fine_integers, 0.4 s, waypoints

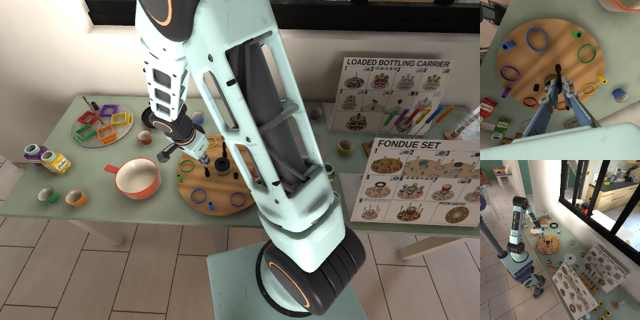R 434 139 120, 17 -18 -97, 74 68 0, 11. Base. Camera -11 118 750, 55 -13 -83, -23 -97 0
43422,13884,11994,11705,26609,-1455,1067,0,0,0

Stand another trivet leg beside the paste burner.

43390,13898,11247,11706,26603,-1466,0,0,0,0
